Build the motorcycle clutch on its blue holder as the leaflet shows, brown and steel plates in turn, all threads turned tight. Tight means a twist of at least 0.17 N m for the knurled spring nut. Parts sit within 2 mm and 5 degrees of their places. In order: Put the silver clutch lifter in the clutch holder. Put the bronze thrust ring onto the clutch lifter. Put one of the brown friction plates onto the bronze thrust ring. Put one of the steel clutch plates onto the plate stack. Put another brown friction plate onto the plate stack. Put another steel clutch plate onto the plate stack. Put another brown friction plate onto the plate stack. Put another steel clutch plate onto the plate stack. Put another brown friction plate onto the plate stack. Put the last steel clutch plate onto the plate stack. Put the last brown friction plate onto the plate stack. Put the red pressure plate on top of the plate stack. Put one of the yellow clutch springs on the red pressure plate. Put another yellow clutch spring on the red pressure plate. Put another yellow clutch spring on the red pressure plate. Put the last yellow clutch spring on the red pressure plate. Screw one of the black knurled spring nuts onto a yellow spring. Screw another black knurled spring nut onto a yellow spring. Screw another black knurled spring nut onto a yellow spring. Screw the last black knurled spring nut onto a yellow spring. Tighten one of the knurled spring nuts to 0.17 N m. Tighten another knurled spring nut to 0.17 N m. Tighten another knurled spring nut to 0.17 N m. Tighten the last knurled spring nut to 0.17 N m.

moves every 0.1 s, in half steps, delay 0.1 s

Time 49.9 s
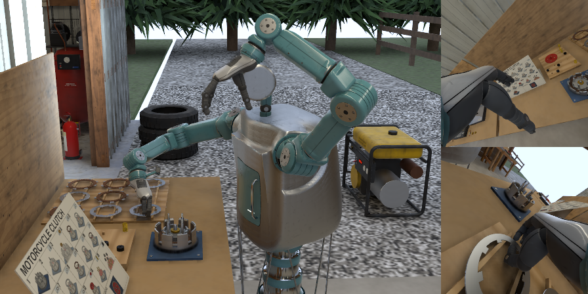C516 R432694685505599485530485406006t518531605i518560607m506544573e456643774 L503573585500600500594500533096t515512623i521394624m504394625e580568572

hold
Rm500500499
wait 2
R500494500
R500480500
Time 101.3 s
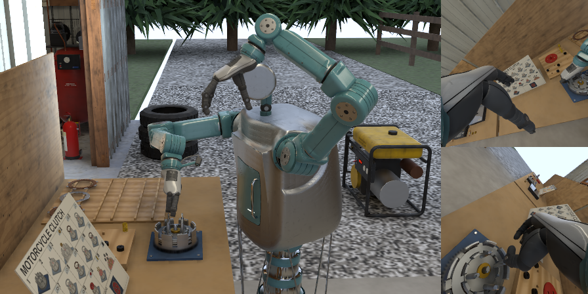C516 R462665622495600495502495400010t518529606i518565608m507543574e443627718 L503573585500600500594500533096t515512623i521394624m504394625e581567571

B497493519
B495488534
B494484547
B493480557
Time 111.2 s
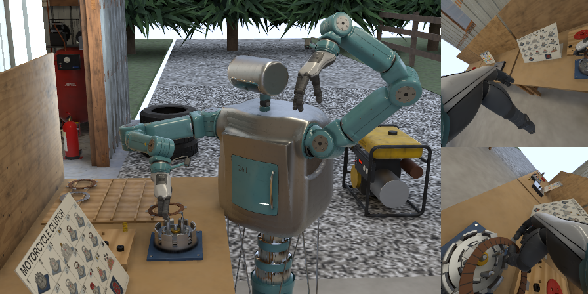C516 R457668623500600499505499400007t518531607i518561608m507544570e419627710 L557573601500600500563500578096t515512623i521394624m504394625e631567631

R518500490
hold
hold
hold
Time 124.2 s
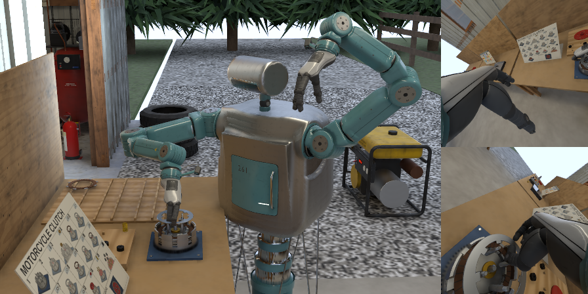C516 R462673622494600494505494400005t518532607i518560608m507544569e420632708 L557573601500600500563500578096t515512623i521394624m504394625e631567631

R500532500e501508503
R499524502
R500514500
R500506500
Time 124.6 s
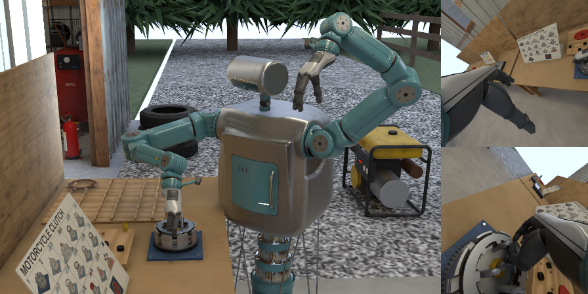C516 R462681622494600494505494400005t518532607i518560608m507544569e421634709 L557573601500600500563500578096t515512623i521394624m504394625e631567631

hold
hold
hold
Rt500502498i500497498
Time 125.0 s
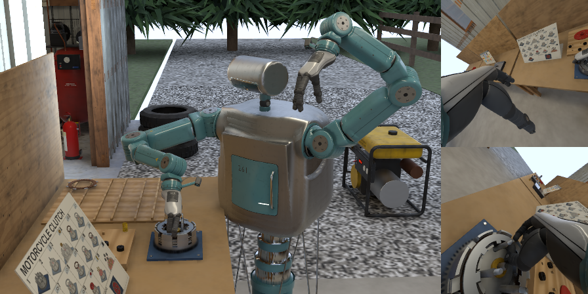C516 R462681622494600494505494400005t518532607i518560608m507544569e421635709 L557573601500600500563500578096t515512623i521394624m504394625e631567631

Rt500501499i500499499
Rt500499500i500501500
Rt500498500
Rt500497501i500502501
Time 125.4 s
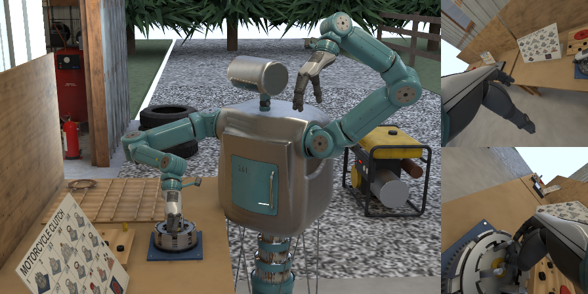C516 R462681622494600494505494400005t518532607i518560608m507544569e421635709 L557573601500600500563500578096t515512623i521394624m504394625e631567631

Rt500497501i500503500
Rt500496501i500503500
Rt500497500
Rt500497499
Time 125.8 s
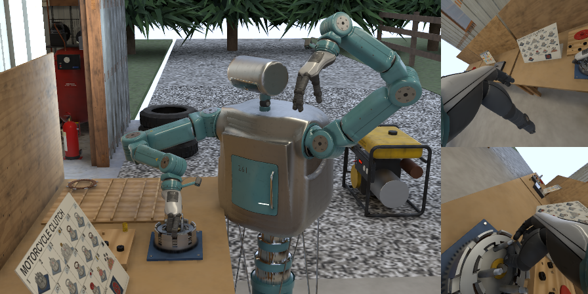C516 R462681622494600494505495400010t518529608i518563608m507544569e421635709 L557573601500600500563500578096t515512623i521394624m504394625e631567631

hold
R502496501
R501478503
R501458503
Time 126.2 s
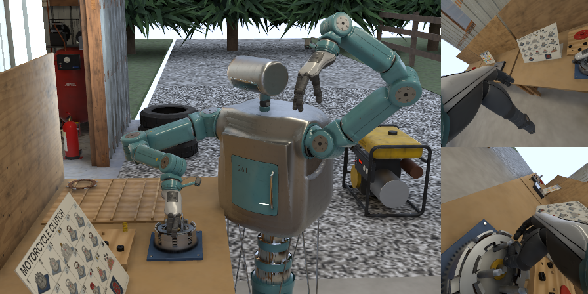C516 R462681622494600494505495400011t518528606i518564608m507544569e421635709 L557573601500600500563500578096t515512623i521394624m504394625e631567631

R500448500i500501500
R496450502500502500500t500502500m500500502
R485462516500510500500t500503500m500500504
R468472534498520499500
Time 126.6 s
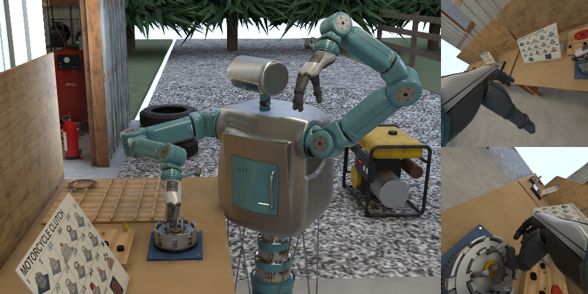C516 R462672622494600494504494400013t518527607i518565608m507544570e420630708 L557573601500600500563500578096t515512623i521394624m504394625e631567631

R452484552498530499500m499500503
R440492566500536500500
R437498571499538502500e483492573
R437498574499538502500e487490575
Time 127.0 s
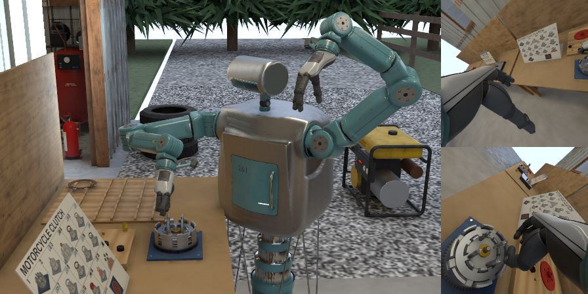C516 R452668632493600495484494401010t518529607i518565608m506544574e417629719 L557573601500600500563500578096t515512623i521394624m504394625e631567631

R437498574500540500500e491494575
R437500574500540500500e495494573
R437502574500540500500e498494575
R437504574500540500500e502492573
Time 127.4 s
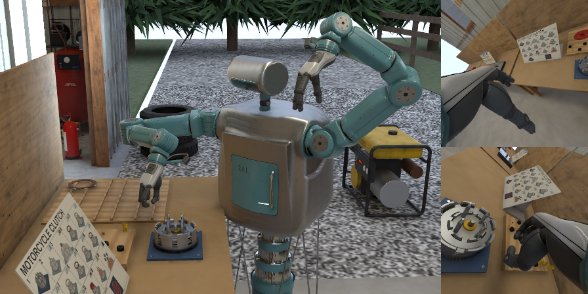C516 R439667648492600495457492410010t518529607i518565608m506544574e415627735 L557573601500600500563500578096t515512623i521394624m504394625e631567631

R439506575500540500500
R441508576500538500500
R439510575499538502500
R439510575499540502500
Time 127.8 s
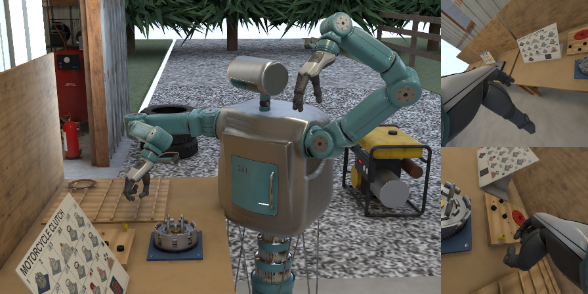C516 R426669664491600497433492426010t518529607i518565608m506544574e416626751 L557573601500600500563500578096t515512623i521394624m504394625e631567631

R439510578500540500500
R439510578500540500500
R439510577500538500500
R439510577500538500500
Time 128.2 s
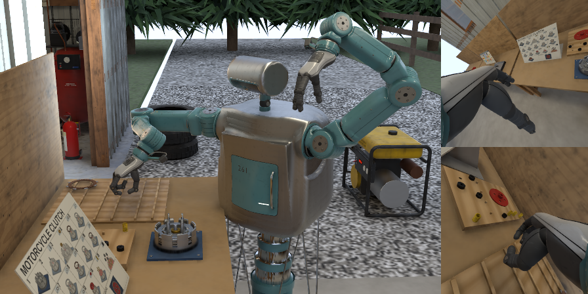C516 R413671681490600499414491449010t518529607i518565608m506544574e421624765 L557573601500600500563500578096t515512623i521394624m504394625e631567631

R441510579499540502500
R441510579499540502500
R443510580500540500500
R443510580500540500500
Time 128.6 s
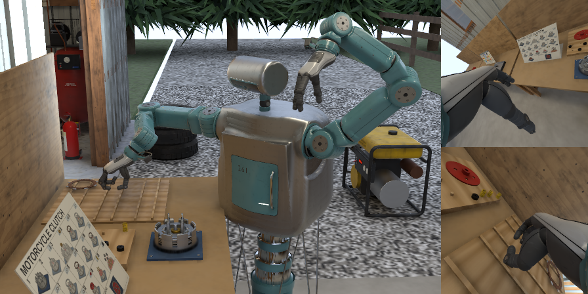C516 R400673697490599501403491476010t518529607i518565608m506544574e426620777 L557573601500600500563500578096t515512623i521394624m504394625e631567631

R443510580500540500500
R443510582499538502500
R443510582499538502500
R445510584500540500500
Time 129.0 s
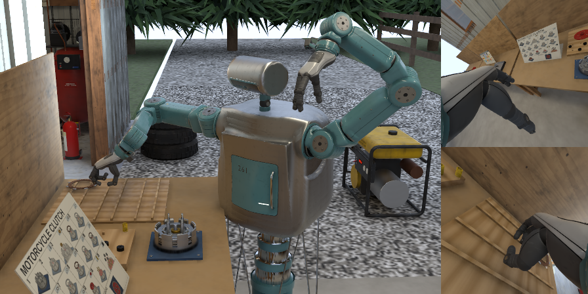C516 R388675715491600503401491504010t518529607i518565608m506544574e431617784 L557573601500600500563500578096t515512623i521394624m504394625e631567631

R445510584498540499500e513500516
R445510584499540502500
R445510584499538502500
R446512586500538500500
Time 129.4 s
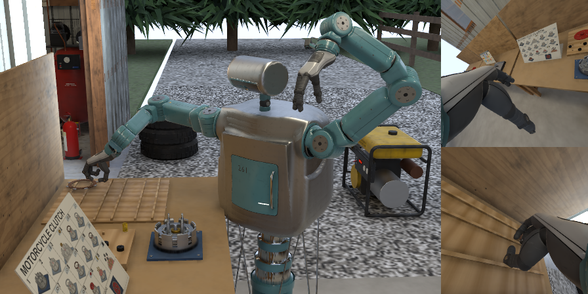C516 R376677732492600504406491533010t518529607i518565608m506544574e435616787 L557573601500600500563500578096t515512623i521394624m504394625e631567631

R447510585500540500500
R447510585500540500500
R447510585499538502500
R447510587499538502500
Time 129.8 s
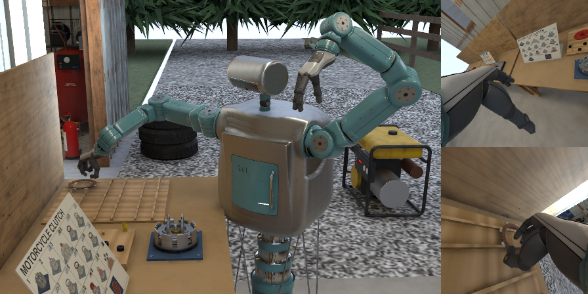C516 R365679751494600506420492559010t518529607i518565608m506544574e435616787 L557573601500600500563500578096t515512623i521394624m504394625e631567631

R447510587500540500500
R448508586500538500500
R455508576499534502500
R462506561501528503500
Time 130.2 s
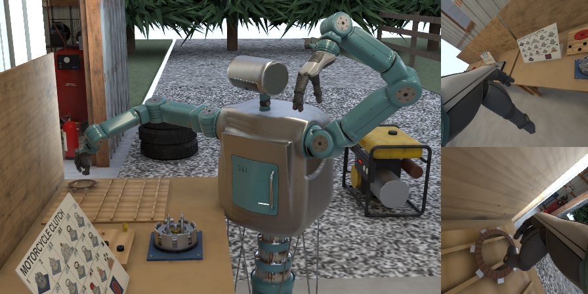C516 R353682769496600506439493579010t518529607i518565608m506544574e432618784 L557573601500600500563500578096t515512623i521394624m504394625e631567631

R479504536502516501500
R491502513
R499500502
hold
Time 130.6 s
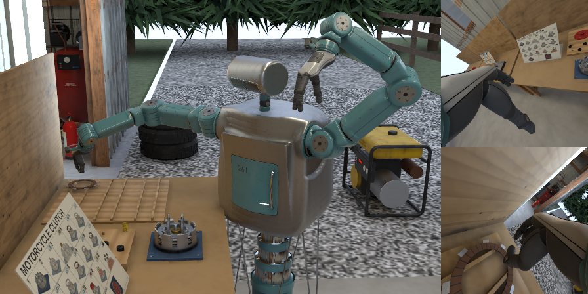C516 R348683778497600507450493587010t518529607i518565608m506544574e429619780 L557573601500600500563500578096t515512623i521394624m504394625e631567631

R500502500t499497499i499503499
R498520499t499496499i499504499
R496540499t499497500
R497546501
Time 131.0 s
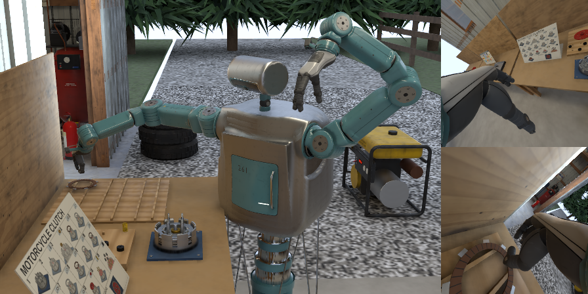C516 R348684778496600507450492587013t517527606i518567608m506544574e429620780 L557573601500600500563500578096t515512623i521394624m504394625e631567631

R500540500
R500530500
R500522500
R498512499
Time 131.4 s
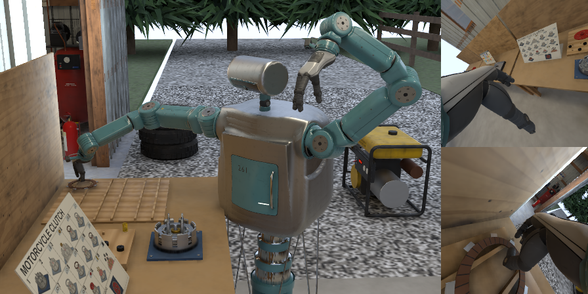C516 R348693778496600507450492586015t517526606i517569607m506544574e427622778 L557573601500600500563500578096t515512623i521394624m504394625e631567631

hold
hold
Rt501503500i500498501
Rt501505500i500496501
hold
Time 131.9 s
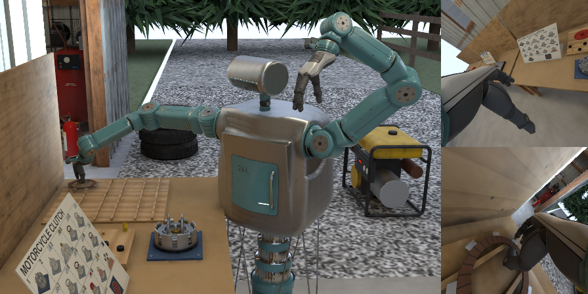C516 R348694778496600507450492586015t517526606i517569607m506544574e427622777 L557573601500600500563500578096t515512623i521394624m504394625e631567631

Ri500495500
Ri501495500
Rt500501500i501495500
Rt500502500i501495500
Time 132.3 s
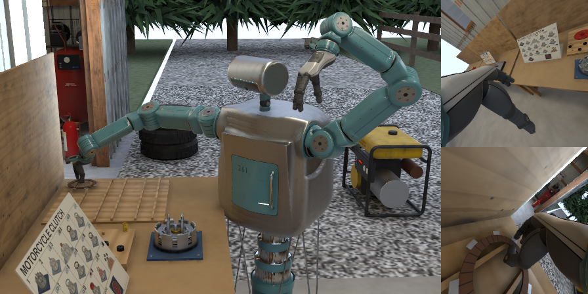C516 R347694778496600507450492586008t518531607i518564608m506544574e427622777 L557573601500600500563500578096t515512623i521394624m504394625e631567631

Rt500500499i500498499
Rt500501498m500500498
Rt500503498i500496498
Ri500496499m500500497
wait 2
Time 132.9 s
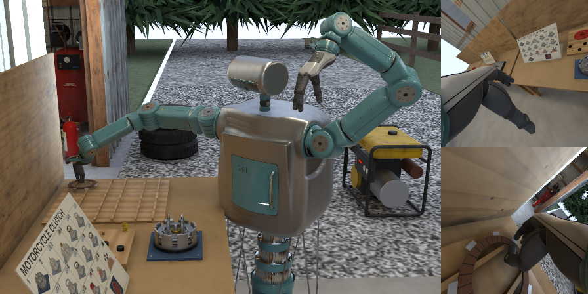C516 R348694778496600507450492586007t518531606i518562607m506544571e427622777 L557573601500600500563500578096t515512623i521394624m504394625e631567631

hold
R500500500
R503482499
R505464496500498500500
R517458478500490500500
R530466458500480500500
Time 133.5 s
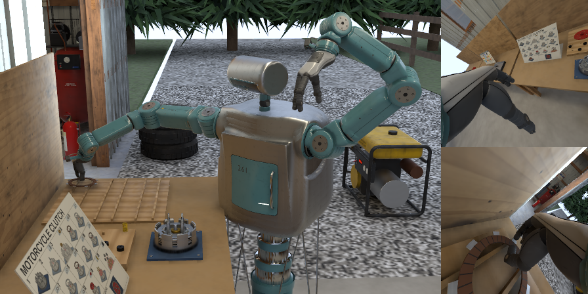C516 R348690778496600507450492586007t518531606i518562608m506544571e428621779 L557573601500600500563500578096t515512623i521394624m504394625e631567631

R542476439498472499500
R552484429499466497500e526488534
R558488423501462498500
R556490422501462498500
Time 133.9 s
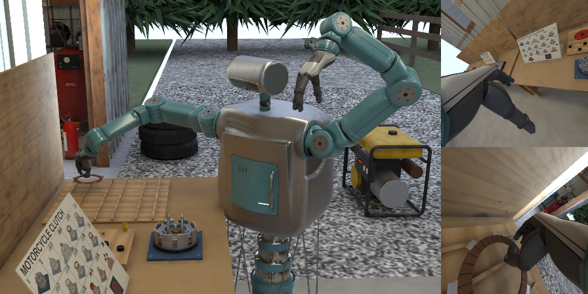C516 R356685766495600506434492575007t518531606i518562608m506544571e433617785 L557573601500600500563500578096t515512623i521394624m504394625e631567631

R556490422499462497500
R556488422499462497500
R556488422499462497500
R555488424499462497500
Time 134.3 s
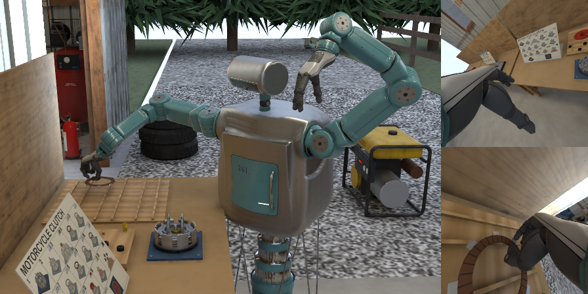C516 R368682749494600505416492553007t518531606i518562608m506544571e436615789 L557573601500600500563500578096t515512623i521394624m504394625e631567631

R555488424499462497500
R556488422499462497500
R556490422501462496500
R556490422499464497500
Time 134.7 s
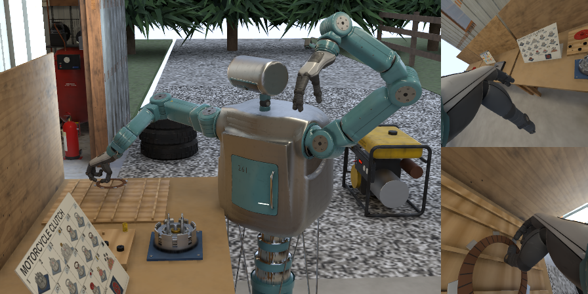C516 R380680733494600504404493528007t518531606i518562608m506544571e437615789 L557573601500600500563500578096t515512623i521394624m504394625e631567631

R556488422499464497500
R555488424499462497500
R555488424499462497500
R556488422501462498500
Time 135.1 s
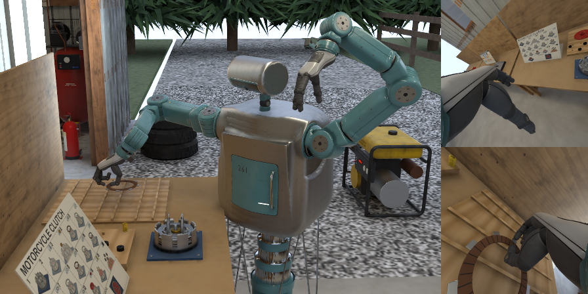C516 R392677716495600503400495501007t518531606i518562608m506544571e433616786 L557573601500600500563500578096t515512623i521394624m504394625e631567631

R556488422501462498500
R556488422499462497500
R555488424499462497500
R553488423499462497500
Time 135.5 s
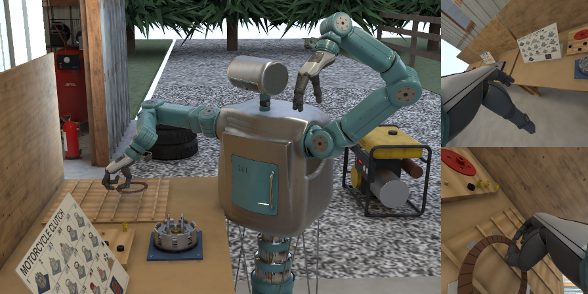C516 R404675700495600502404496473007t518531606i518562608m506544571e428619779 L557573601500600500563500578096t515512623i521394624m504394625e631567631

R554488421499462497500
R556488422501462498500e469514441
R556488422501462498500e471508435
R555488424499464497500
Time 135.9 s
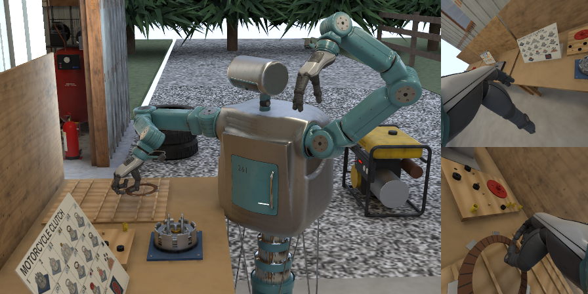C516 R416672683496600501415497447007t518531606i518562608m506544571e421623767 L557573601500600500563500578096t515512623i521394624m504394625e631567631

R555488424499464497500
R556490422499462497500
R556490422498462499500
R556492422498462499500
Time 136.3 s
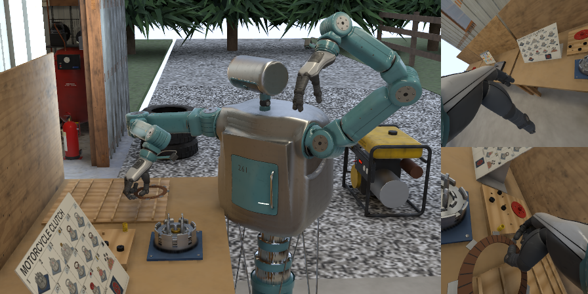C516 R428670667497600501433498426007t518531606i518562608m506544571e416626752 L557573601500600500563500578096t515512623i521394624m504394625e631567631

R556492422501462498500e491502422
R555494424501462498500
R556494422499462497500
R556498422499462497500
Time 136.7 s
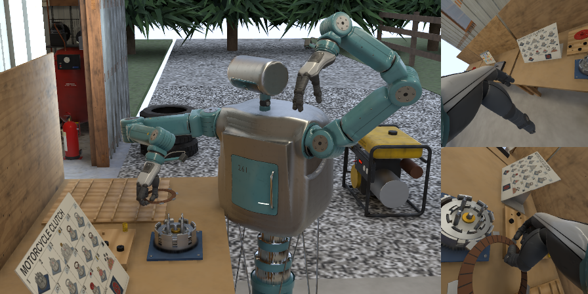C516 R440668650498600500456499410007t518531606i518562608m506544571e415627735 L557573601500600500563500578096t515512623i521394624m504394625e631567631

R555498424499464497500
R555500424498464499500
R554500425498462499500e517498427
R552500429501464498500
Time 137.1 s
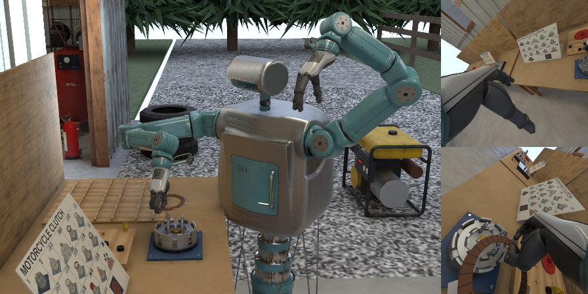C516 R452668634499600500481500402007t518531606i518562608m506544571e417629719 L557573601500600500563500578096t515512623i521394624m504394625e631567631

R541500441501472498500
R531500456498480499500
R517500478498490499500
R504500493498496499500
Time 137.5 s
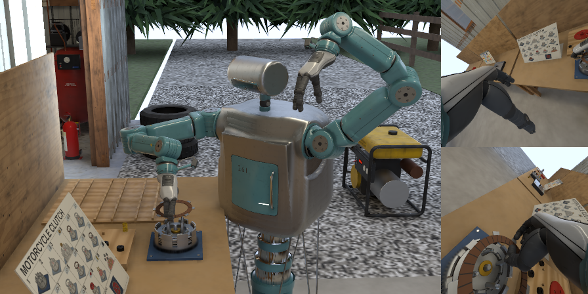C516 R461668621500600500503500400007t518531606i518562608m506544571e421628706 L557573601500600500563500578096t515512623i521394624m504394625e631567631

hold
hold
R502508501495498504500
R503516502491496506500
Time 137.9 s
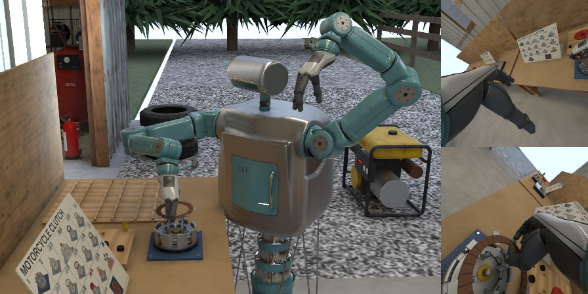C516 R462668620500600500505500400007t518531606i518562608m506544571e421629706 L557573601500600500563500578096t515512623i521394624m504394625e631567631

R503524502490494508500
R501532503491496506500
R502540501
R502544501
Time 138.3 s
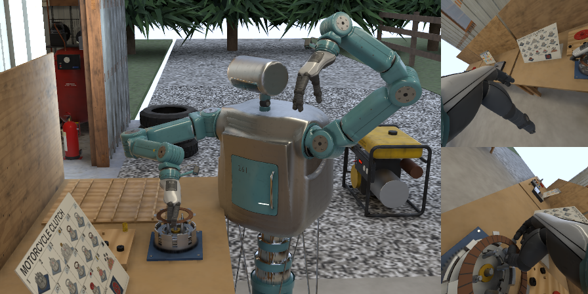C516 R462673620495600493508493401007t518531606i518562608m506544571e421632708 L557573601500600500563500578096t515512623i521394624m504394625e631567631

R500538500
R500530500
R500522500
R500520500
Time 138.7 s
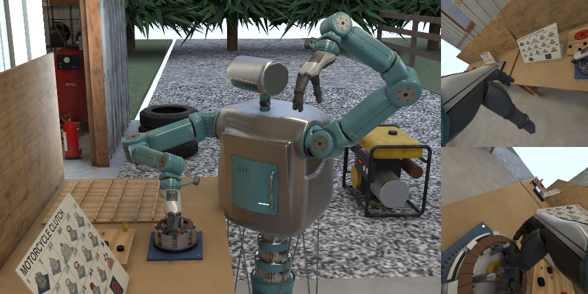C516 R462681620495600493508493401007t518531606i518562608m506544571e421637709 L557573601500600500563500578096t515512623i521394624m504394625e631567631

R500512500
hold
hold
Rt500502500
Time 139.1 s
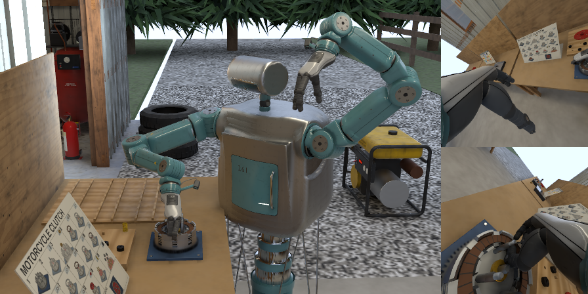C516 R462683620495600492508493401007t518531606i518562608m506544571e422638709 L557573601500600500563500578096t515512623i521394624m504394625e631567631

Rt500501500i500499500
Rt500499500i500501500
Rt500498500i500502500
Rt500497501i500503500
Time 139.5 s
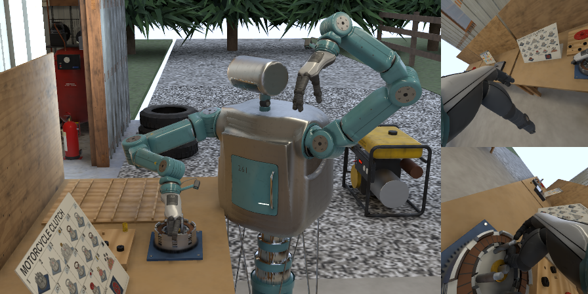C516 R462683620495600493508493401008t518530607i518563608m506544571e422638709 L557573601500600500563500578096t515512623i521394624m504394625e631567631

Rt500498500
Rm500500501
Rt500500499
R500498500
R500482500m500500501e497482498
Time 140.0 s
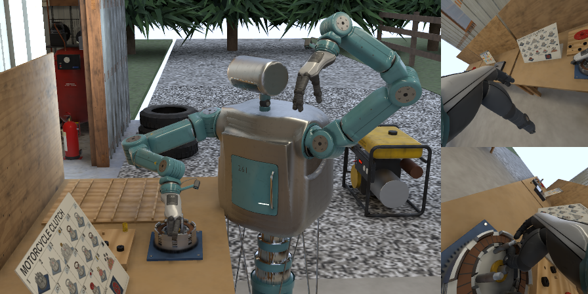C516 R462683620495600493508493401011t518528606i518565608m506544571e422638709 L557573601500600500563500578096t515512623i521394624m504394625e631567631

R500464500
R500454500m500500502
R500452500
R498452499
